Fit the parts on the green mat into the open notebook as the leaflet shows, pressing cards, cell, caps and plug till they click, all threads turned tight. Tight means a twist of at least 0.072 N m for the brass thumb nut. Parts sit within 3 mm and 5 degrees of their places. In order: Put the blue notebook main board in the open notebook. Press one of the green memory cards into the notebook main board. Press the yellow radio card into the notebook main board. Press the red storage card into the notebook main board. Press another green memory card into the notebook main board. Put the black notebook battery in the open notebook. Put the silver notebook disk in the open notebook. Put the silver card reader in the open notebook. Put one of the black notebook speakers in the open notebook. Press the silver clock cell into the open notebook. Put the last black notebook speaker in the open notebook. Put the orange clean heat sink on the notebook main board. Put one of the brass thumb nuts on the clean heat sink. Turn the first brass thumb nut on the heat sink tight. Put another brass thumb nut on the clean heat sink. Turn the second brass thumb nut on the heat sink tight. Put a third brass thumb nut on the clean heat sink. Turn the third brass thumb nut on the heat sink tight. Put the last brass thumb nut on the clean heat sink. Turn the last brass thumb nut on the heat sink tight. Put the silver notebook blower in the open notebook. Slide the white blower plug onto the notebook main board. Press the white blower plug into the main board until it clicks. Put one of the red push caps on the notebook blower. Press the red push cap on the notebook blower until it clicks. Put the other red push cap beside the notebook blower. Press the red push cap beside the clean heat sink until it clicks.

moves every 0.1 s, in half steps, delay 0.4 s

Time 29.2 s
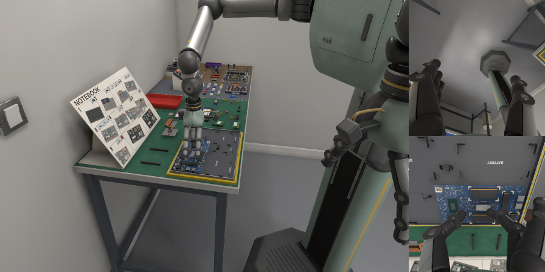C532 R495637467504600499496499400033t500472644i523600631m500523645r477600632e508521525 L562566323500600501466499594126t500576645i523426647m500426647r477426647e629484298

R542498553500464500500i500502498m500503501
R542498553500466502500e540510553
R544500555500464500500e544512553
R542500555500464500500
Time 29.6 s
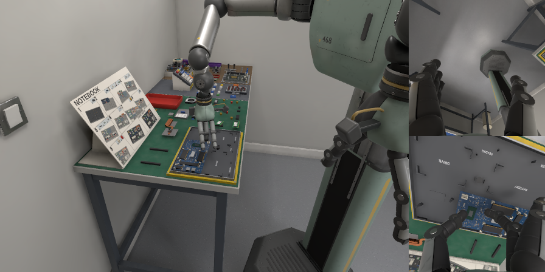C532 R504637479503600500524499403032t500473645i523600632m500523646r477602630e515521538 L562566323500600501466499594126t500576645i523426647m500426647r477426647e629484298

R542500553500464502500i500504497
R542500555500464502500e557508550
R542500555500464500500i500502498e560506552
R542498555500464500500
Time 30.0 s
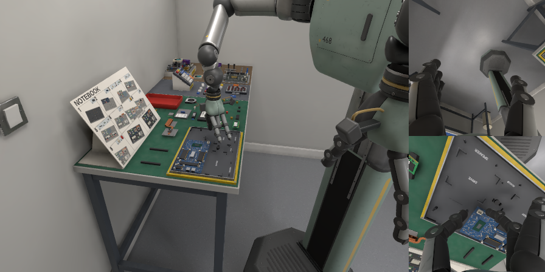C532 R513637490502600500550499413033t500473645i523600631m500524647r477602629e525522550 L562566323500600501466499594126t500576645i523426647m500426647r477426647e629484298

R542498555500464500500
R542500555500464500500
R542500553500464500500
R542498553500464502500
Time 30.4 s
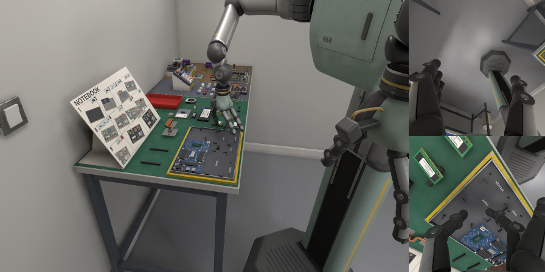C532 R522637502501600500572499430033t500473645i523603629m500524647r477602629e538523562 L562566323500600501466499594126t500576645i523426647m500426647r477426647e629484298

R544498555500464502500
R542500555500464500500
R540504551500466500500
R535514543500468500500
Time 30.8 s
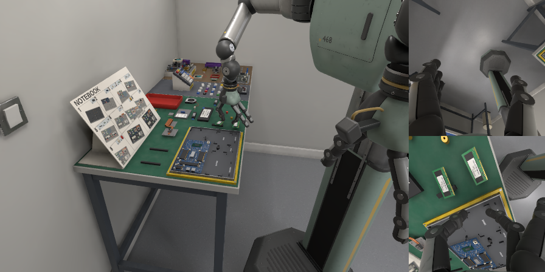C532 R531637514501600500588500453033t500473645i523603629m500524647r477602629e554521571 L562566323500600501466499594126t500576645i523426647m500426647r477426647e629484298

R524524530500476500500
R515534517e486496497
R505530508500498500500e478500494
R504516502e486502497
